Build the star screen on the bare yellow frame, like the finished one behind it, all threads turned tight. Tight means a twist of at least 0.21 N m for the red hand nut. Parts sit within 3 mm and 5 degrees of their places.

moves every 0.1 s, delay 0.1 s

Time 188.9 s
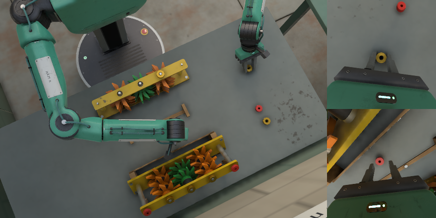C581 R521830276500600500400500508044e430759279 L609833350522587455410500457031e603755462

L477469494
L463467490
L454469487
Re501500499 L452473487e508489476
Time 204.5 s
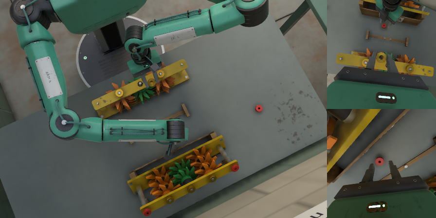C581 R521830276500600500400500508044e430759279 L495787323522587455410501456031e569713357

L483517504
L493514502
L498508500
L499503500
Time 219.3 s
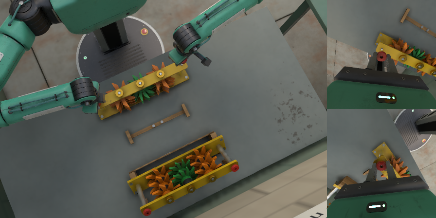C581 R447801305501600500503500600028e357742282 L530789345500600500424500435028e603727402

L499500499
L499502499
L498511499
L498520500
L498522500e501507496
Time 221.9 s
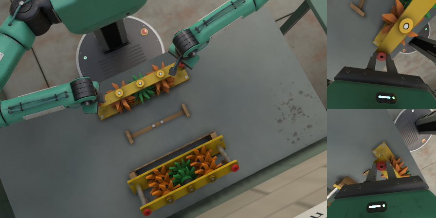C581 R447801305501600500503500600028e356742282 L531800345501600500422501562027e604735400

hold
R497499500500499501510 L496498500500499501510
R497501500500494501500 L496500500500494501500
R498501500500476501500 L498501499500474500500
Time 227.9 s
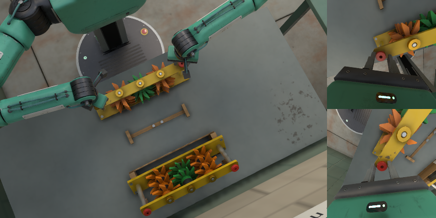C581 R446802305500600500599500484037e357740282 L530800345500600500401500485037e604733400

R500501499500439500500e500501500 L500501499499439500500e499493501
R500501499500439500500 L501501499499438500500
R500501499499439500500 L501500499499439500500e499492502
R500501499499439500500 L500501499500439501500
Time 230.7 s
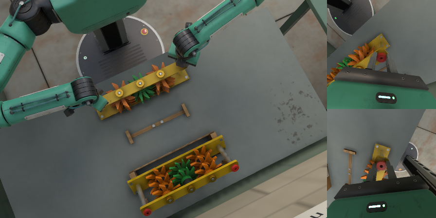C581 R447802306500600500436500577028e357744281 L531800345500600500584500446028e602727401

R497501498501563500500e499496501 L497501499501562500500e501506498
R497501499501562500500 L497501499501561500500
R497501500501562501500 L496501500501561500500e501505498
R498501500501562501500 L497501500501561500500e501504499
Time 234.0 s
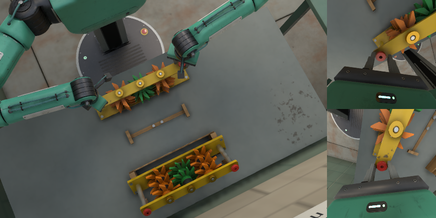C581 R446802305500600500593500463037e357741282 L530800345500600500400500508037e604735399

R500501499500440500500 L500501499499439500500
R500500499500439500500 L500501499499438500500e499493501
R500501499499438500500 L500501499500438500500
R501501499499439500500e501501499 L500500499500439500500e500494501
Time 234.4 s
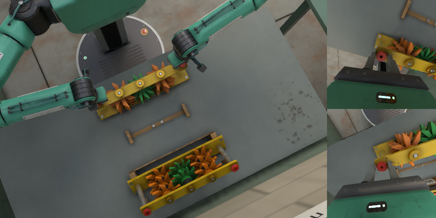C581 R446802305501600500587499549037e357743282 L530801345500600500432500427037e603732399

R501501499500439501500 L501500499499440500500
R500500499500439501500 L501501499499439500500e500495502
R500501499499438500500 L500501499500438501500
R500501499499439500500e500501500 L500501499500439501500e497492500
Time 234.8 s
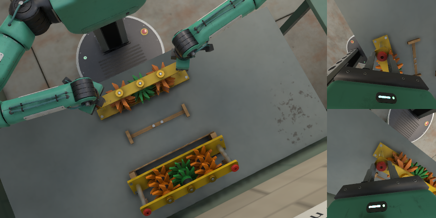C581 R446802305500600500516500599037e357744281 L530800345500600500515500401037e603731400

R500501499500439500500 L500501499500439500500
R500501499500440500500 L500500499500440500500
R500501499499439500500e500502500 L500500499500439500500e499495500
R500501499499438500500 L501501498500438500500
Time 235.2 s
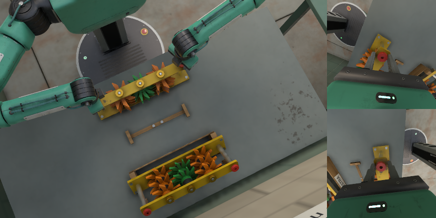C581 R446802305500600500433500574037e357745281 L530800345500600500586500450037e603728400

R500501499499439500500 L500501499500439500500e499494500
R500501498500440500500 L500501499499440500500e498492501
R501500498500439500500 L500500499499439500500
R501501499499438500500e501500499 L500501499500438500500e498492500
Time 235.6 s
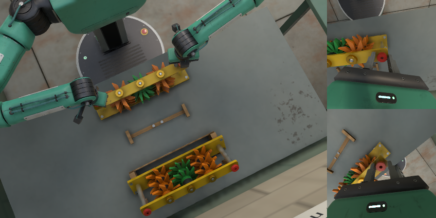C581 R446802305500600500400500494037e357746281 L530800345500600499593500536037e602725400

R500501499499439500500 L500501499500439501500
R500501499499443500489 L501501499499443500489
R500501499500465500500 L501501499500465500500e499495501
R500501499500493500500 L500500499500493500500
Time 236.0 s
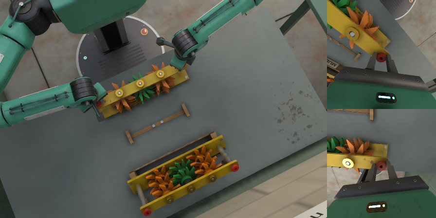C581 R447802305500600500431500428028e357747281 L530801345500600500544500590028e601723400

R500501499500525500500e499497500 L500500499500525500500
R500501499500548500500 L500500499500548500497
R500501499501559500497 L500500499501559500500
R499501499501561500500e500496500 L500501499501561500500e502507500
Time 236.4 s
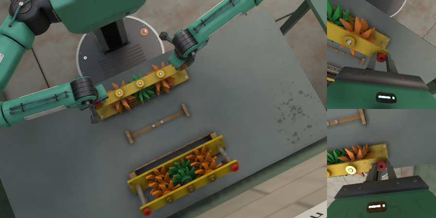C581 R447802305500600500403500477028e357746281 L530801345500600500586500552028e602725400

R499501498501561500500 L500501499501561500500
R499501498501561500500 L499501498500561500500
R499501498501562500500e500496500 L499501498500562500500e501506500
R499501499500561500500 L498501498501561500500
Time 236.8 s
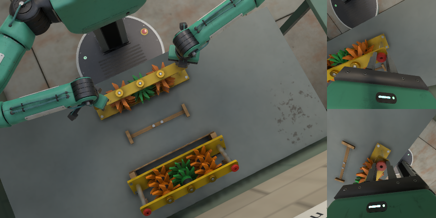C581 R447802305500600500415500553028e357746281 L530801345499600500597500476028e603728401

R498501499500561500500 L498501499501561499500e501504498
R498501499501561500500 L497501499500561500500
R498501499501562500500e499496501 L497501499500561500500e501504499
R498501500501561500500 L497501500501561500500
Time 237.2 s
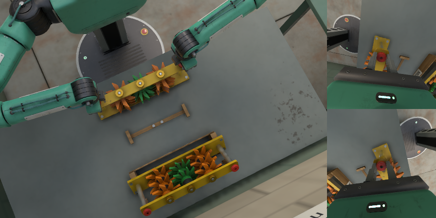C581 R447802305500600500499500600028e357744281 L530801345500600500532500405028e603730400

R498501500501561500500 L498501500501562500500
R498501500501561500500e499496501 L498501500501561500500e502505500
R499501500501561500500 L498501500501561500500
R499501500501561500500 L497501501501562500500e501504499
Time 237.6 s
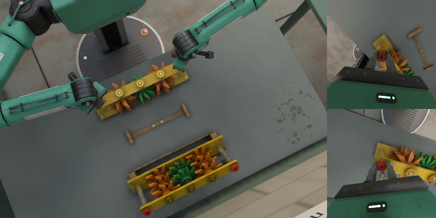C581 R447802305500600500570500571028e357743282 L530801345501600500455500411028e603732400

R499501500501561500500 L498501501501561501500
R499501499501562500500e499496501 L498501501501562500500e501504500
R499501499501561499500 L498501501501562500500
R499501499500561499500 L498501501502561500500
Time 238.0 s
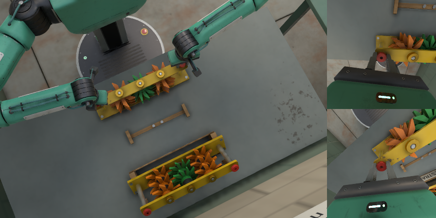C581 R447802305500600500598500479028e357741282 L530801345500600499400500491028e604734400

R499501499501561500500e500496501 L498501501502561500500e500504498
R499501499501557500500 L498501501501557500500
R499500499500537500500 L499500501501537500500
R499500499500514500500 L499500501501515500500
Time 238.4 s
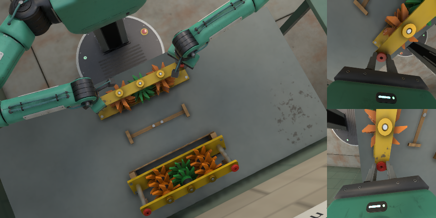C581 R447802305500600500557500418028e357740282 L530801345500600500421500561028e604736400

R499500499500502500500
hold
L500500500500500500500
hold
hold
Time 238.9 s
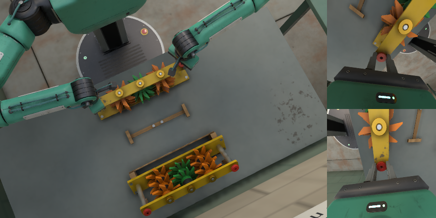C581 R447802305500600500555500416028e357740282 L530801345500600499423500564028e604737400

hold
L500500499500500500500
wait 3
R499500499500499500509 L500500499500499500509
R499500499500498500500 L499500500500498500500
R499500500500493500500 L499500501501492500500
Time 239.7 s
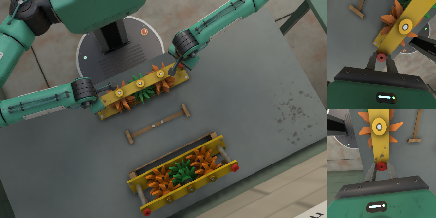C581 R446802305500600500556500417037e357740282 L530801345500600499422501563037e604736400

R500501499499473500500 L499501500501472500500
R501501499499452500500 L500501499500451500500e499496499
R501501499500441500500 L500501499500442500500
R500501499500439500500e500502500 L500501499500440500500e500495501
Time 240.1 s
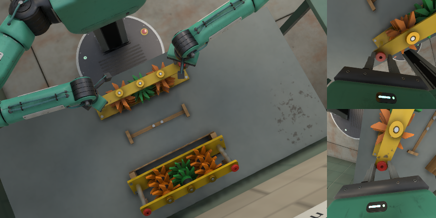C581 R447802305501600500588499452037e357741282 L530801345500600500402500519037e604736399

R500501499500439500500 L500501499500439500500
R500501499499439500500 L500501499499438500500e499494501
R500501499499439501500 L500501499499439500500
R500501499499439501500e501501499 L501500499500439500500e499494501
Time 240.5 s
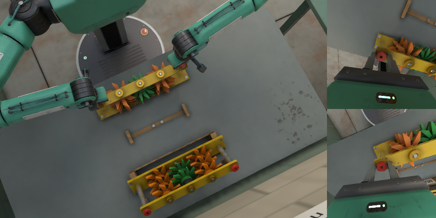C581 R446802305500600500587500549037e357743282 L530801345500600500431500427037e604734400

R501501499500439500500 L501501499500439500500
R500501499500440500500 L500501499500439500500e499494500
R500501499500439501500 L500501499499439500500
R500500499499438501500e501500499 L500500498499439500500e500494501
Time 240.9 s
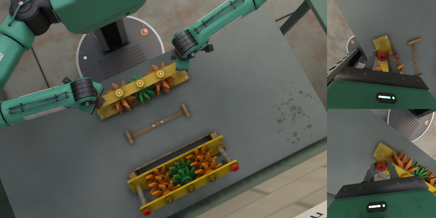C581 R446802305500600500517500599037e357744281 L530801345500600500514500401037e603731400

R500501499499438500500 L500501499500439501500
R500501499500440500500 L500500499500439501500e499494501
R500501499500439500500 L501501499500439500500
R500501499499439500500e501500500 L501501499500439500500e498494500
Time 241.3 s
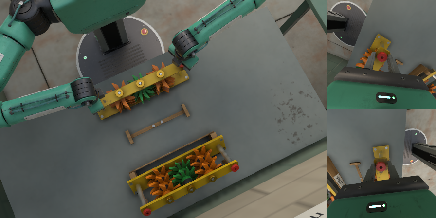C581 R446802305500600500433500574037e357745281 L530801345500600500586500449037e603729400

R500501499499439500500 L500501499500439500500
R501500498499439500500 L500500499500439500500e498493500
R501501498500439500500 L500501499499439500500
R500501499500439500500e500501500 L500501499499439500500e498492501
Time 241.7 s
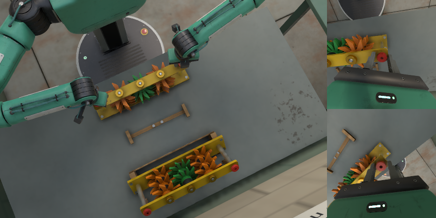C581 R447802305500600500400500505037e357746281 L530801345500600500597500526037e602727400

R500501499499439500500 L500501499500439501500
R500500499499444500489 L500500499500444501489
R500501499500466500500 L500500499500466500500
R500501499500493500500 L501501499500493500500e499496500
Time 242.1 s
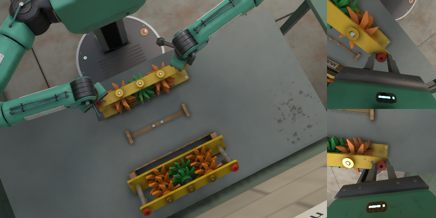C581 R446802305500600500431500428028e357747281 L530801345500600500544500590028e602725400

R500501499500525500500 L501501499500524500500
R500501499501549500497e501497500 L501501499500548500500
R500501499501560500500 L500501499501560500497
R500501498501562500500e500494501 L500501498501562499500
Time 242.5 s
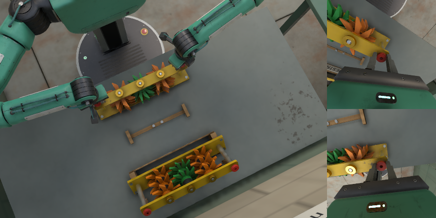C581 R447802306500600500403500477028e357746281 L530801345500600500585500552028e602726400

R499501498501561500500 L500501498500562500500e500507501
R499501498501561500500 L499501498500562500500
R499501498501562500500 L499501498500562500500
R499501499501561500500 L498501498501561500500e501505498
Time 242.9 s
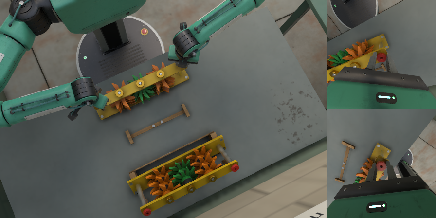C581 R447802305500600500421500562028e357745281 L530801345500600500594500465028e603729400

R499501499501561500500 L498501498501561500500
R498501499501561500500 L497501498500561500500
R498501499501561500500e500496500 L497501499500561500500e500504499
R498501499501562500500 L497501499501562500500
